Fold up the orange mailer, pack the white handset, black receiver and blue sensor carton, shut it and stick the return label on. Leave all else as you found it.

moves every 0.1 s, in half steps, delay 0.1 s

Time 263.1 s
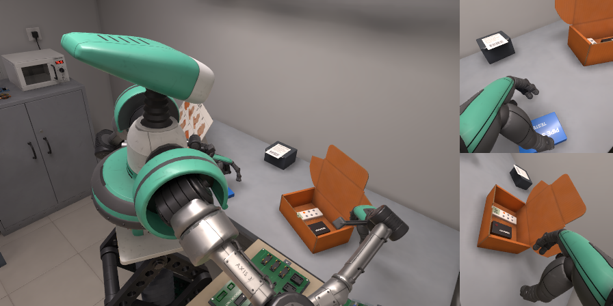C532 R601662403519597512508486599067t515506624i524588626m506588626r490540566l478539560e530630320 L508695501525588460415500447081t515501625i524406625m506406625r490460566l478461559e391652495

L467542491t500499500i500502500
L483540496t500499500i500501500m500501500
L496536499t500495500i500504500m500504500r500500499l501499499
L500526500t500499500i500501500m500501500r500501500l501500500
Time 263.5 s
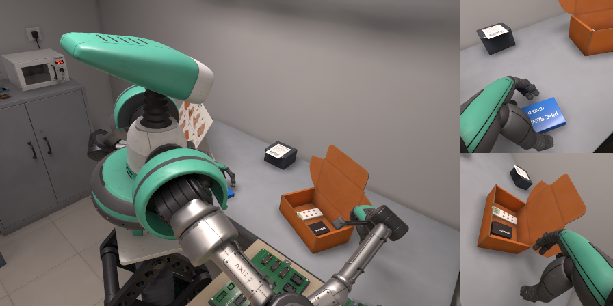C532 R601662403519597513508486599067t515506624i524588626m506588626r490540566l478539560e530631320 L503702500526588461416500445075t515498625i524408625m506408625r490460566l478461559e387650490

L500514500t500495500i500503500m500503500r500500499
Lt500502500i500499500m500498500r500500501l500500501
hold
Lt500499500i500503500m499503501
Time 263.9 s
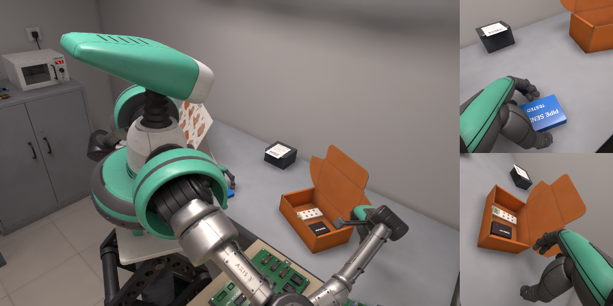C532 R601662403519597513508486599067t515506624i524588626m506588626r490540566l478539560e530630320 L503704500527588461416502445070t515495625i524411625m507410625r490460566l479461559e387651490

Lt500496500i500505500m499505501
Lt500496500i500505500
Lt500496500i500505500m499505501
Lt500497500i500505500m499505501
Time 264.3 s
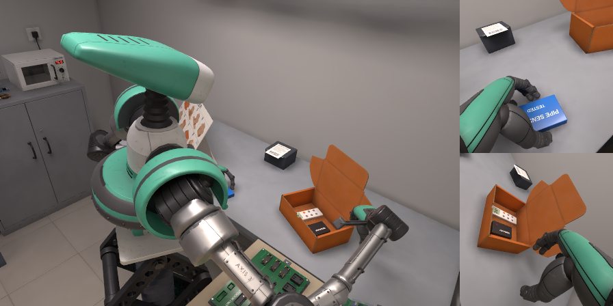C532 R601662403519597512508486599067t515506624i524588626m506588626r490540566l478539560e530631320 L503704500527588462416502445065t515493625i524415625m507411625r490460566l479461560e387651490

Lt500497500i500505500
Lt500497500i500505500m499505500
Lt500496500i500505500
Li500505500m499505500
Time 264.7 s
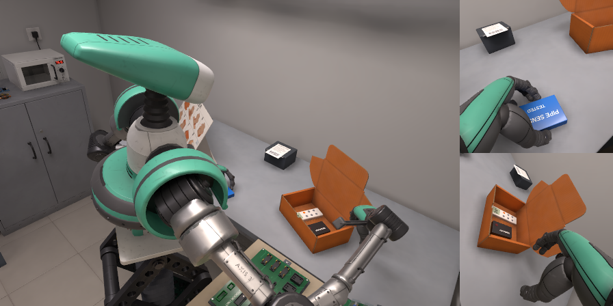C532 R601662403519597513508486599067t515506624i524588626m506588626r490540566l478539560e530631320 L503704500527588462416502445059t515490625i524421625m507412625r490460566l479461560e387651490

Lt500501500i499500500m499505500
Li500499500
hold
Lm499505501
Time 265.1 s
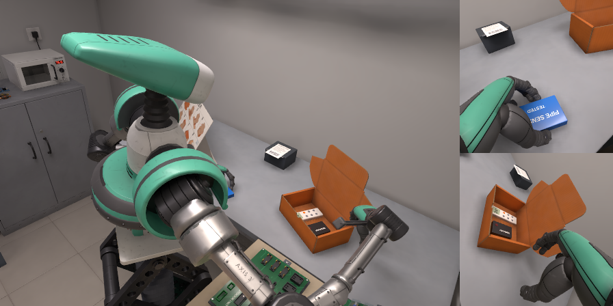C532 R601662403519597513508486599067t515506624i524588626m506588626r490540566l478539560e530631320 L503704500527588462416502445059t515490625i524421625m507413625r490460566l479461560e387651490

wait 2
Lt500497500i500502500m499502500r500500499
Lt501492500i500504500m499504500r500500497l500500498
Lt501488499i499506499m499506499l501500497
Li499506499r500500497
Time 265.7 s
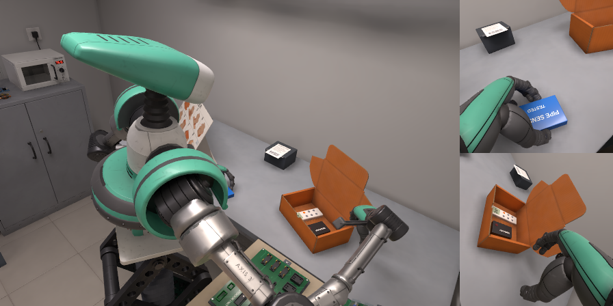C532 R601662403519597513508486599067t515506624i524588626m506588626r490540566l478539560e530631320 L503704500527588462416502445056t515488625i524421626m507414625r490460565l478461559e387651490

Lt500490499i499508499m499508500r500500497l501499497
Lt500490499i499510499r500500497
Li499511499r500500497l500500498
Lt501490499r500500497l500500498
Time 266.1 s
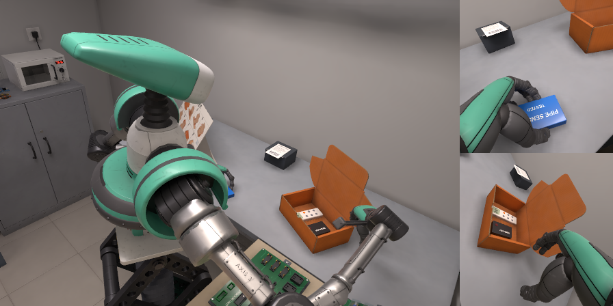C532 R601662403519597513508486599067t515506624i524588626m506588626r490540566l478539560e530631320 L503704500527588461416502445051t514486624i524421625m507418625r490460561l479460555e387651490

hold
L500502500t502489499r500499497l500499498
L511480502
L526456506
L545440510m500501500r500499498l500499498
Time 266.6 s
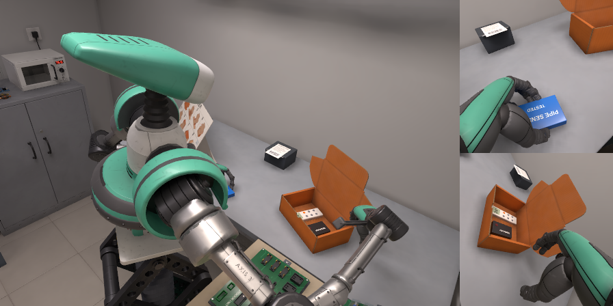C532 R601662403519597512508486599067t515506624i524588626m506588626r490540566l478539560e530631320 L504702500526588461416501445050t514486625i524422626m507420625r490459558l478459553e387651490

L554442510
L560446509
L556452510r499498499
L537468508
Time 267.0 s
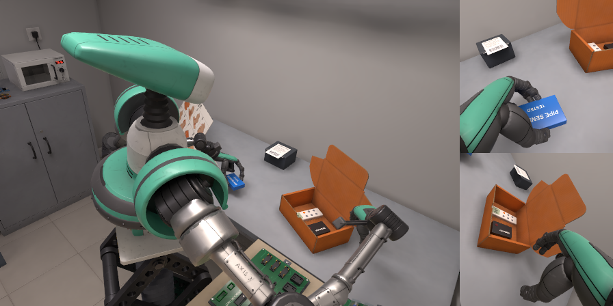C532 R601662403519597512508486599067t515506624i524588626m506588626r490540566l478539560e530630320 L515691502526588461416500445051t514486625i524422626m507420625r490458556l478459551e396656496

hold
hold
hold
hold
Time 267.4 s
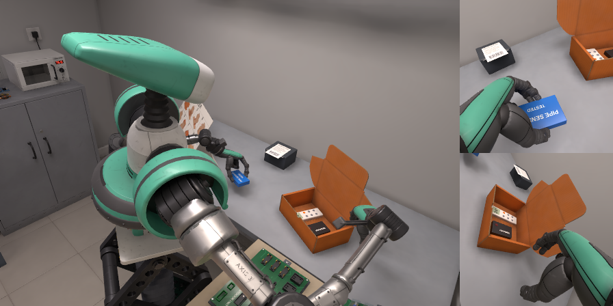C532 R601662403519597512508486599067t515506624i524588626m506588626r490540566l478539560e530630320 L518689503526588461416500445051t514486625i524422626m507420625r490457556l478458551e401657500

L539486472500506500500
L576472445500514500500
L599460430500518500500
L596460428500516500500
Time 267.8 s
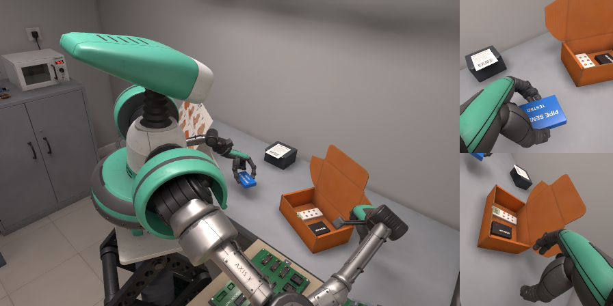C532 R601662403519597512508486599067t515506624i524588626m506588626r490540566l478539560e530630320 L527685496524588459413500450051t514486625i524422626m507420625r490457556l478458551e409660502

L596460426500516500500
L596462426500516500500
L597468430500514500500
L599478430500510498500
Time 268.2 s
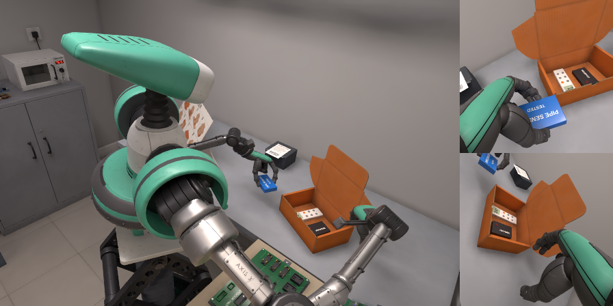C532 R601662403519597512508486599067t515506624i524588626m506588626r490540566l478539560e530630320 L546678482518588457409499460051t514486625i524422626m507420625r490457556l478458551e433666504

L603488431
L603492431
L603496433
L603500431500500500500e600478460
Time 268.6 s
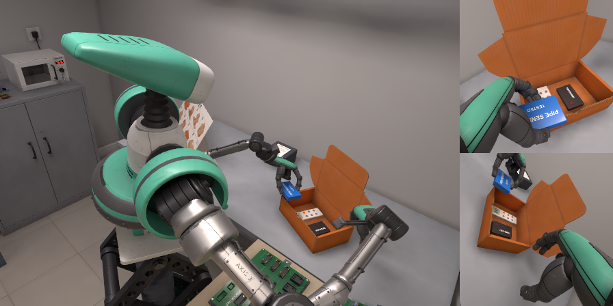C532 R601662403519597512508486599067t515506624i524588626m506588626r490540566l478539560e530630320 L566676468517588456407500463051t514486625i524422626m507420625r490457556l478458551e456667498

L603508433e596462482
L599522440e589450502
R500500500 L580558465e561454515
L555586487e533470511
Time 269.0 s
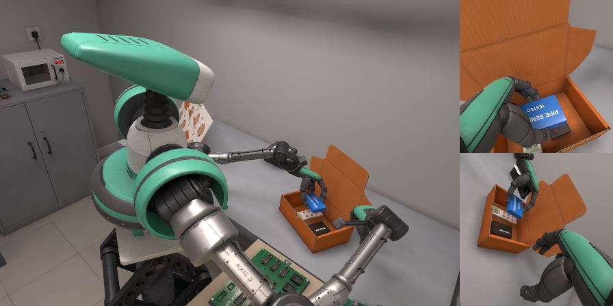C532 R601662403519597512508486599067t515506624i524588626m506588626r490540566l478539560e530631320 L586679456517589457407499463051t514486625i524422626m507420625r490457556l478458551e476660493

L528586504500498498500e508492500
L509566504e496506493
L500548500
L498540500
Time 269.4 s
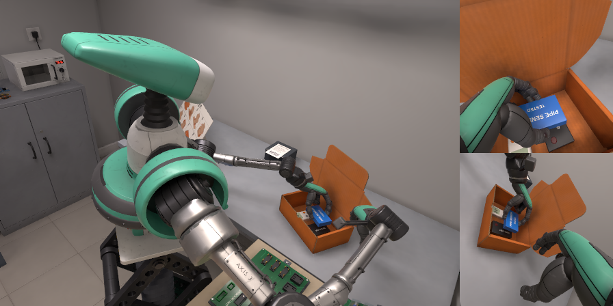C532 R601662403519597512508486599067t515506624i524588626m506588626r490540566l478539560e530630320 L592694456517588457407500463051t514486625i524422626m507420625r490457556l478458551e480656494

L498530500
L500520502t502491499i499508499
L500510500t501497500i500503500
Lt500501500i500499500m500499500
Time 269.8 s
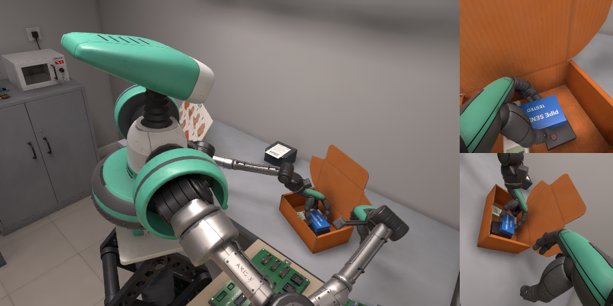C532 R601662403519597512508486599067t515506624i524588626m506588626r490540566l478539560e530630320 L592700456518588457407500462051t515486625i524422626m507420625r490457556l478458551e479657493

Lt500501500i500499500m500498500
Lt500502500i500498500m500497500
Lt500502500i500498500m500497500
Lt500505500i500493500m500494500r500501501l500501501
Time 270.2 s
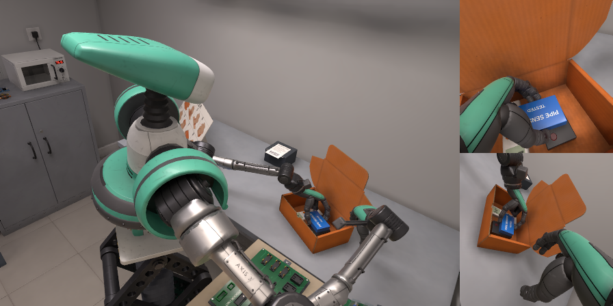C532 R601662403519597512508486599067t515506624i524588626m506588626r490540566l478539560e530630320 L592700455518588457407500462055t514489625i524420626m507418625r490457556l478458551e479658492

Lt500507500i500492500m500494500r500501502
Lt500505500r500502506l501502505
Lr500501504l501501504
Lt501501500m499498500r500502507
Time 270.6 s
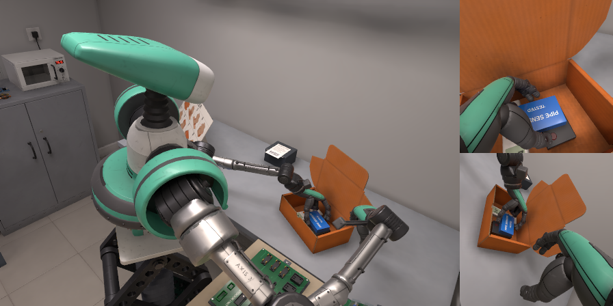C532 R601662403519597512508486599067t515506624i524588626m506588626r490540566l478539560e530630320 L592700455518588457407500462068t514495625i524412626m507412625r490459559l478460554e479658492

Lr500501505l501500505
Lm499498500
Lr500500502
L498496500l500500501
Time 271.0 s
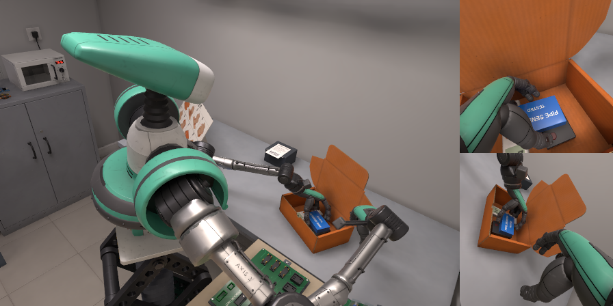C532 R601662403519597513508486599067t515506624i524588626m506588626r490540566l478539560e530630320 L592700455518588457407500462069t515495625i524412626m506411625r490460565l479461559e479658492

L496482501
L491466498
L480466492m501500500
L466478487m501501500
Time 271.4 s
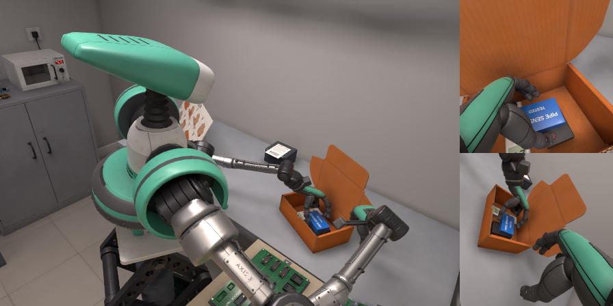C532 R601662403519597512508486599067t515506624i524588626m506588626r490540566l478539560e530630320 L591695455518588457407500462070t515495625i524412626m506410625r490460566l478461559e479658493

L459492485
L461496484m500501500
L461500484
L463500484
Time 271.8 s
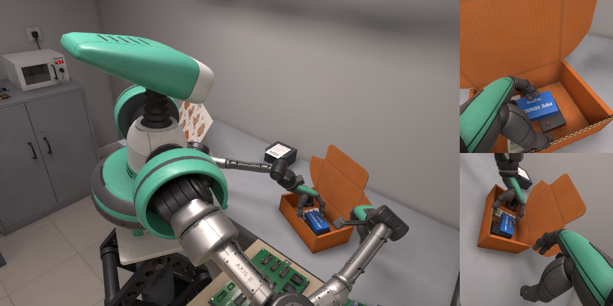C532 R601662403519597513508486599067t515506624i524588626m506588626r490540566l478539560e530630320 L583694452518588457407500462068t515494625i524412626m507411625r490460566l478461559e474660495

L466500487
L471500488
L477500491
R495496505500504500500t500497500i500503500m500503500 L485496495t500500499i500502499m500503500
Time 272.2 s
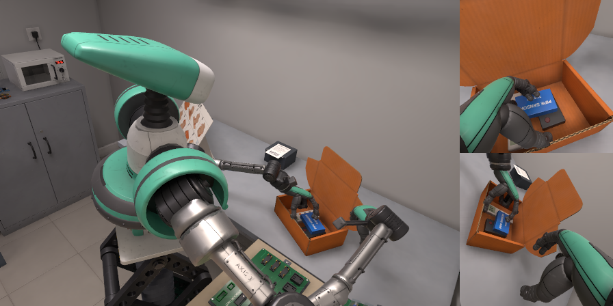C532 R601662403519597513508486599067t515506624i524588626m506588626r490540566l478539560e530630320 L577694450518588457407500462067t515494625i524412626m507411625r490460566l478461559e469663496

R475478526509524496500t500491500i500509500m500509500 L493468506t500497499i500507499m500505500e502492516
R451456553518544490500t500486500i500514500m500514500 L497436515t500497500i500504500m500505500e512482524
R431442572524554488500t500485498i500515498m500515499 L492412518t500495500i500506500m500505500
R426440579526554488500t500490498i500509498 L481412523500498500500t500492500i500507500m500507500
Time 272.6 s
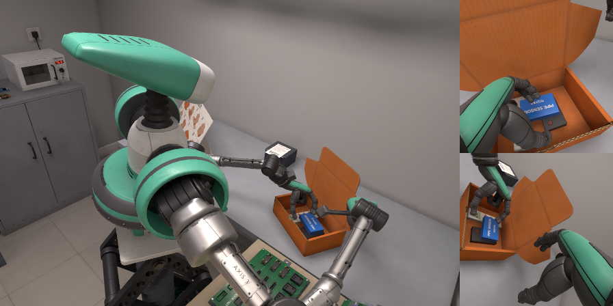C532 R595656410526595515526478594090t515495625i524600626m506599626r490540566l478539560e527629316 L576686451518588457407500462060t515491624i524417625m506416625r490460566l479461559e469661498

R430444580526554490500 L470432558495488497500t500488500i500511500m500511500
R439448580528554487500m500502500 L465454596493474496500t500496500i500502500m500502500
R458458576531552483500 L461470624490466494500t499500500i500501500m500501500
R473472570531546476500 L460470626490466492500t499498500i500502500m500503500
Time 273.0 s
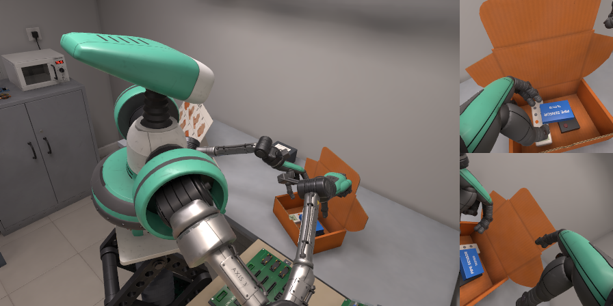C532 R583645425540589520554459573096t515488623i524603625m506606625r490540566l478539560e526633318 L570673464525587456412501452043t516482624i524424625m506423625r490460566l479461559e464660505

R492486561534540469500 L460472626490466492500i500504500e427490546
R503498555536534463500 L465470623490468492500t500496500e434484544
R512508551538530458500 L494466623486482493500t500497500
R516512552537528456500e444578577 L523464616484500492500t501493499i499503500m500503499r500500498l500500498
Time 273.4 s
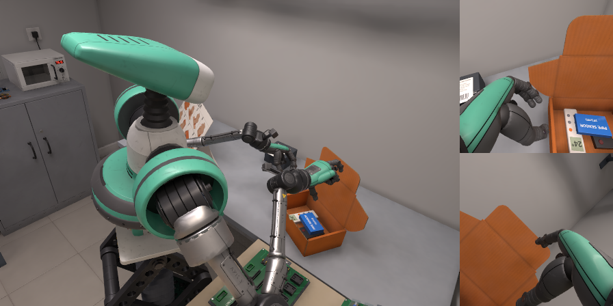C532 R582641438564572527558432544096t515488623i524604625m506607625r490540566l478539560e523653334 L563667489539582458425502434038t515480624i524427625m506427625r490460566l479461559e450658514

R518514549532526462500e450562577 L551466597484516492500t500499500i500501500m500501500r500500501l501500500
R517516545527522467500e461544571 L564472573486524491500m500500501r500500501
R513514536519516475500 L559478550490524492500i500499500m500499500
R510508524514512480500 L544482531492518494500i500499500m500499500l500500501
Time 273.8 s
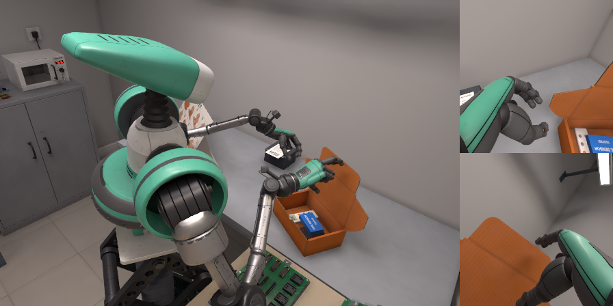C532 R586642447583548528544412518096t515488623i524604625m506607625r490540566l478539560e514665348 L573660507538574445418499442035t515478624i524429625m506428626r490460566l479461559e452652520

R505502511 L524490515
R501500504503502495500
hold
hold
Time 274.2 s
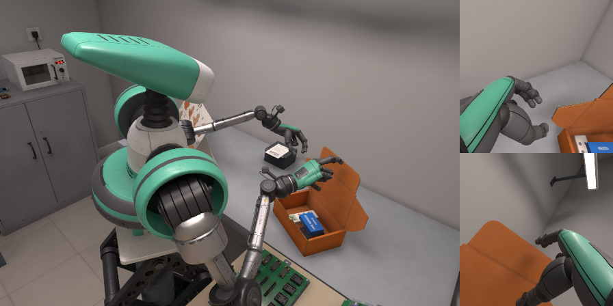C532 R587642450587541527539409512096t515488623i524604625m506607625r490540566l478539560e512668354 L577658510536572441415499447036t515478624i524428625m506428625r490460566l479461560e458649520

hold
hold
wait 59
R517500504501502498500
R535500510501504496500
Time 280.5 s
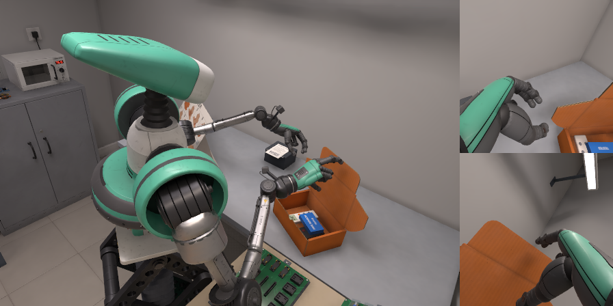C532 R587642449587540527539409512096t515488623i524604625m506607625r490540566l478539560e512667354 L577658510537572441415499447036t515478624i524428625m506428625r490460566l479461560e458649520

R549500515503504493500
R547500516 L500500500
R542500513501502496500
R535498510501502496500
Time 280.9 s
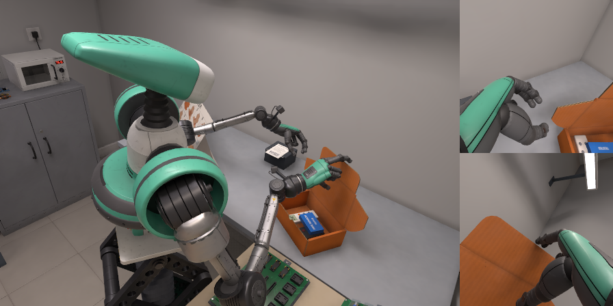C532 R596643452589537525536407510096t515488623i524604625m506607625r490540566l478539560e515667358 L577659510537572441415499447036t515478624i524428625m506428625r490460566l479461560e458649520

R525498509501502496500
R520498506t500503501i500499500m500497500
R513502503499502506500
R511506502497500513500t500505501i500498500
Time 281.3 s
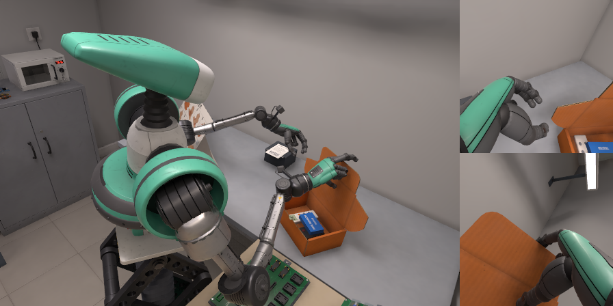C532 R601642454590535524534406509096t515489623i524602625m506605625r490540566l478539560e517666362 L577658510537572441415499447036t515478624i524428625m506428625r490460566l479461560e458649520

R506506501496500519500t500505501i500502499
R504508501494500520500t500510502i500501500m500497501r500500499l501500499
R504510501494500520500t500517503i500496501m500492501r500500497l501500497
R507512503494500520500t500518503i500493502m500491501
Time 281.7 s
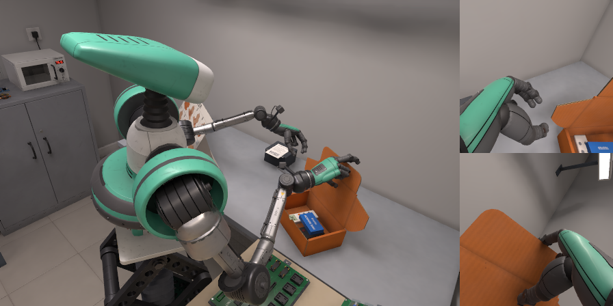C532 R602644454586546523545411512090t515497625i524602626m506602626r490540565l479539559e518665364 L577658510537572441415499447036t515478624i524428625m506428625r490460566l479461560e458649520

R504512501496500517500t501522501i499488502m500490500r500500497
R502514501495500514500t501515500i499490502r500500497l501500497
R500516500t501513499i499488502m500495500
R500518498t501510499i500489502m500496500r500500497
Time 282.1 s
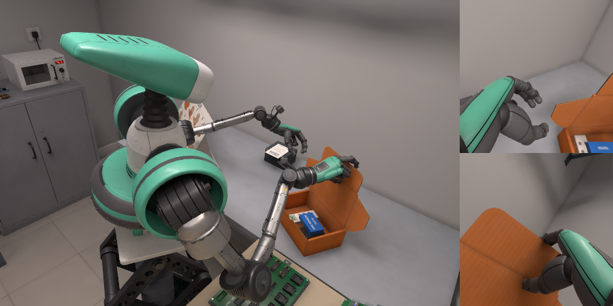C532 R603645454581555522553416514063t515517627i523599626m506592626r490540562l479539556e519665365 L577658510537572441415499447036t515478624i524428625m506428625r490460566l479461560e458649520

R498520499500500498500t501513497i500484502m500492499r500500497l500500498
R496520499501500494500t501521492i499469498m500479496l500500498
R493522497502500491500t501514494i499473498m500484497r500501497l500500498
R493524497501500487500t500504498i500486499m500494499r500501499
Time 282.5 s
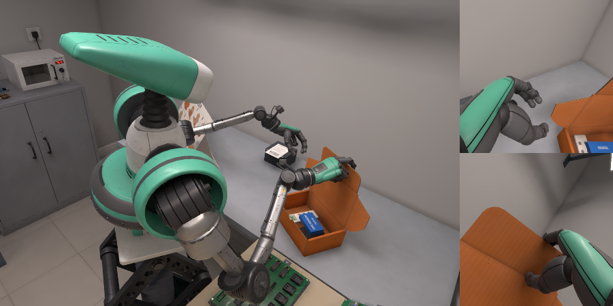C532 R601645454582552522551415513035t516532623i523586626m506577624r491540559l479539553e518665365 L577658510537572441415499447036t515478624i524428625m506428625r490460566l479461560e458649520

R496524499503500485500t500494503i500508502m500509502r500500501l500500501
R496526499503500485500t500497504i500508501m500508502
R496526499503500485500t500497503i500506501m500506502
R496526499502500483500t499496500i501500500m500497500r499500507l500500506
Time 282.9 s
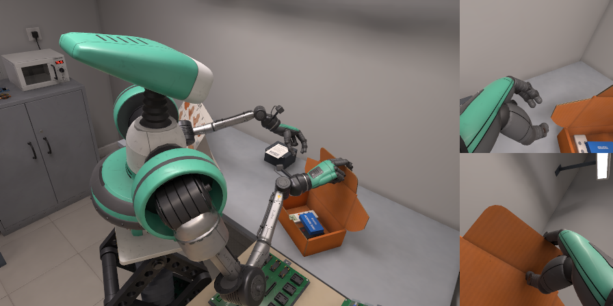C532 R600646453587543524542410510044t516530625i523596625m506581625r491540559l479539554e515667363 L577658510537572441415499447036t515478624i524428625m506428625r490460566l479461560e458649520

R496524499502500481500t499502499i500496501m500498500
R494526499501500479500t500507497i500490502m500495499r499501504l500500503
R496526499503500479500t501517495i500485502m500492498r500501498l500501498
R496528501504500481500t502524491i500480503m500488497r500500497l501500497
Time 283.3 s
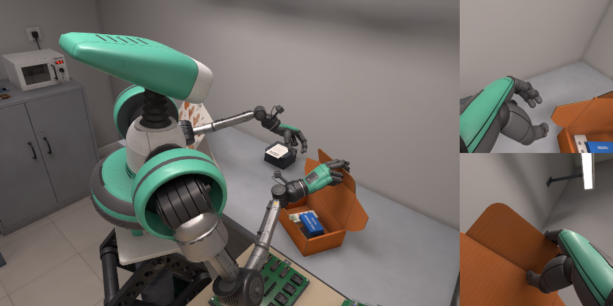C532 R598647453592531525530405507042t515533623i523601624m506579625r490540565l479539559e514667361 L577658510537572441415499447036t515478624i524428625m506428625r490460566l479461560e458649520

R496528501502500481500t502520491i499480502m500489497r500500497l501501497
R496524501502500481500t501510496m500493499r500500497l501501498
R496520501503500479500i500490500m500495499l500501498
R496520501504500481500t500497502i500494500m500496499r500501497l500500498
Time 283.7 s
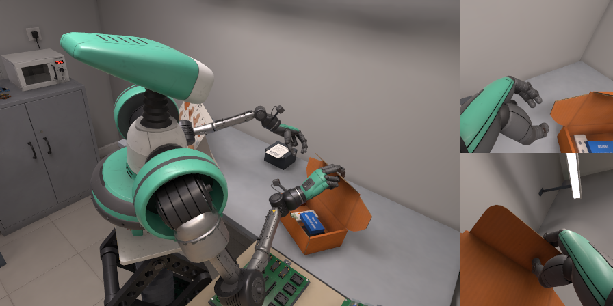C532 R597649452595518526518402504009t517554615i522585626m506571624r490541561l479540555e515667360 L577658510537572441415499447036t515478624i524428625m506428625r490460566l479461560e458649520

R496520501502500483500t500499501i500495500m500495498r500501497l500500498
R497518503503500485500t500498501i500497500m500496498l500501498
R499518502503500485500t500501500i500496501m500495499r500501497l500501498
R499518502503500485500t500503499i500495501m500493498l500501498
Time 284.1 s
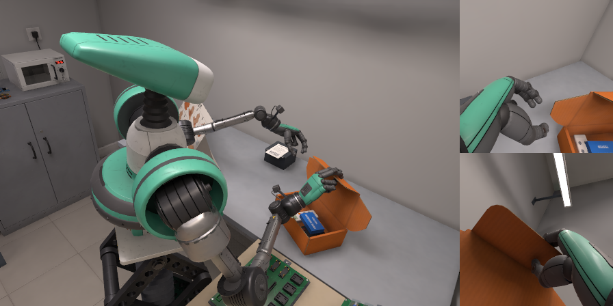C532 R596651452596506526506400500010t517552617i522583625m506572624r490541558l478541552e516666361 L577658510537572441415499447036t515478624i524428625m506428625r490460566l479461560e458649520

Rt501508497i500490499m500489497r500501498
R499510502499500496500m500488497r500501499
Rt500507498i500492498m499487496
Rt500505499i500495499m499487496
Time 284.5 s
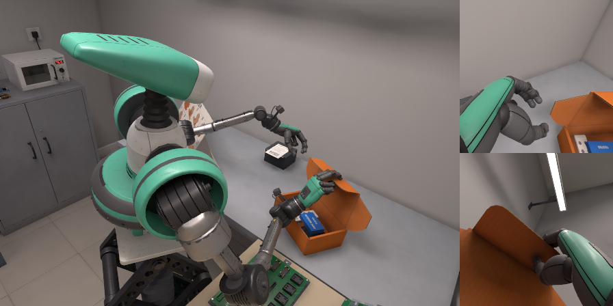C532 R596652452597500526500400499000t518558615i522575625m506570624r490542556l478542551e518665362 L577658510537572441415499447036t515478624i524428625m506428625r490460566l479461560e458649520

Rt500506499m499486496
Rt500506498
Rt501507497m500484495
Rt501508496i500497500m500483494
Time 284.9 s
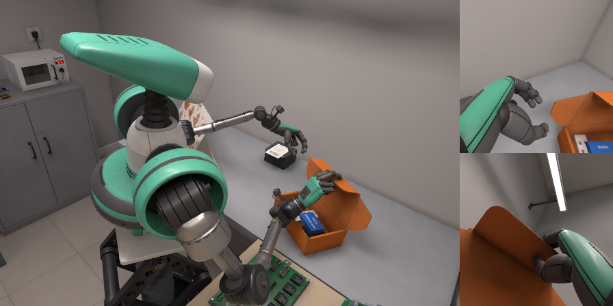C532 R596652452597500526500400500000t517559617i522572624m506570625r490543556l478542551e518665362 L577658510537572441415499447036t515478624i524428625m506428625r490460566l479461560e458649520

R500506502
hold
R500504502499500502500t500504498i500499500m500491498
R498502500497500507500t500500499i500501500m499500500
R496500501496500511500t500499500m500501500
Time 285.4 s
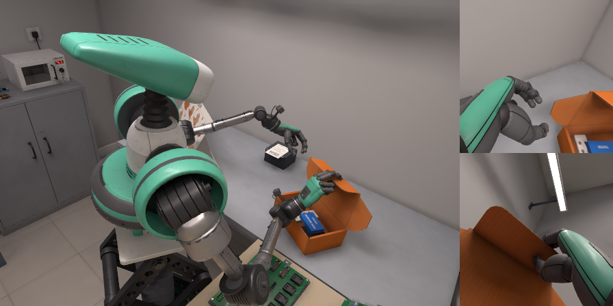C532 R596652452597500526500400500000t517559617i522571624m506570625r490543556l478542551e517666362 L577658510537572441415499447036t515478624i524428625m506428625r490460566l479461560e458649520

R494498499497500513500t500498500i500502500m500501499
R494496499497500513500t500497500i500502500m500501499
R494496499497500513500t500497501i500503500m500502500
R496496499496500511500t499480505i500509501m500508500r500500503l500499503
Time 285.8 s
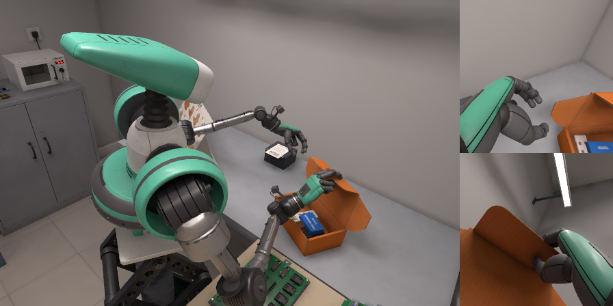C532 R595652452596508526508400502002t517557617i522575624m506573625r490543556l478542551e515667360 L577658510537572441415499447036t515478624i524428625m506428625r490460566l479461560e458649520

R496496499494500512500t498466507i501517501m500514500r500499503
R485488487496498519500t498473506i501509501m500504500r500498507
R464474467498498535500t499483503i502504500m500498500r500499504l501499505
R447464451496498546500t499493501i501497500m500493500r500499503l500500503e448516455
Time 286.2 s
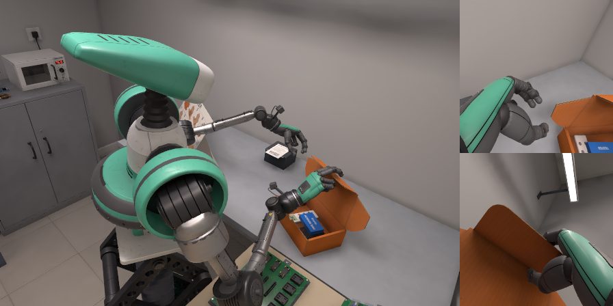C532 R594651451595519526518402504042t516529623i523590626m506583625r490541559l478541554e513668358 L577658510537572441415499447036t515478624i524428625m506428625r490460566l479461560e458649520

R441458442497498550500t500496500i501497500m500494500r500500502l500500503e455510457
R453464439501498549500t500497500i500496500m500495500l500500502
R472474435509496547500i500495500m500495499r500500502
R499488426520496543500i499494500r500500502
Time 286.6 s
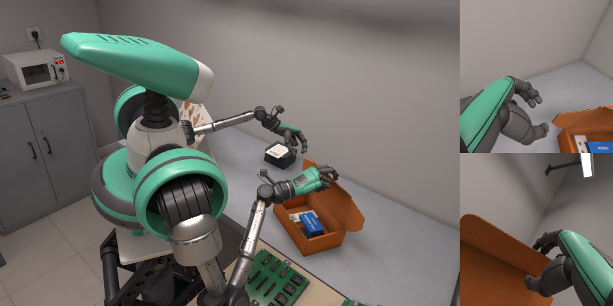C532 R583644440583549527549413506044t515523624i524587625m506576626r490541563l478540557e504670349 L577658510537572441415499447036t515478624i524428625m506428625r490460566l479461560e458649520

R524500418531498538500t500499500i500494500m501496499r500500502l501500501
R541510412537500535500i500495500e487480437
R548514409539500534500i500495500l500499501e488476433
R548512409541500534500i500496500l500499501e486472433
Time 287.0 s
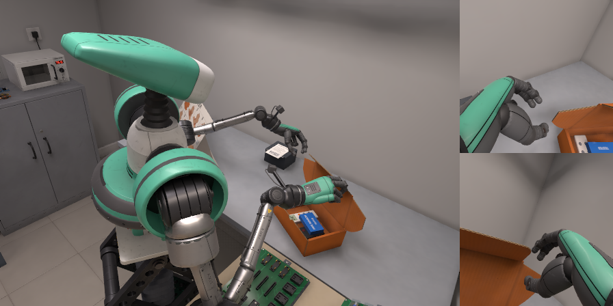C532 R586645425567563539571430493039t515522624i524580625m507572625r490541565l479540559e501667339 L577658510537572441415499447036t515478624i524428625m506428625r490460566l479461560e458649520

R548514409541502534500i500496500m499501500e485470438
R549514419537498535500i500496500e497464441
R552518434531494536500i500496500e512458448
R556520458520484534500e539444448
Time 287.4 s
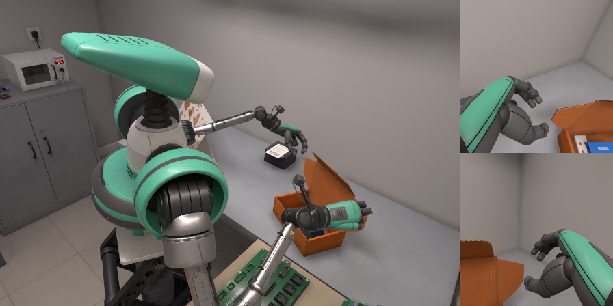C532 R595648409551565557585452478037t515521624i524575626m506572625r490541565l479539560e499661326 L577658510537572441415499447036t515478624i524428625m506428625r490460566l479461560e458650520

R558524484508472535500
R560526502500464535500
R564526510498462533500
R564530510498462533500
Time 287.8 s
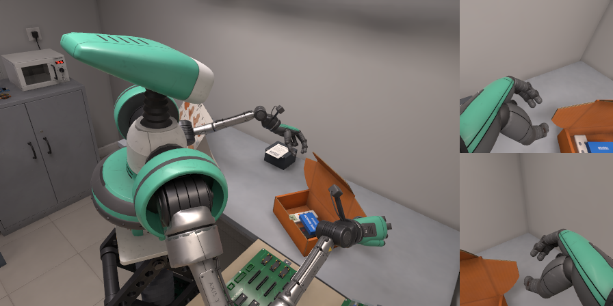C532 R605653405524569568597476490036t515521624i524572625m506573625r490541565l479539560e511647316 L577658510537572441415499447036t515478624i524428625m506428625r490460566l479461560e458650520

R564532512498460533500
R548524513498466525500
R524512513499480513500
hold
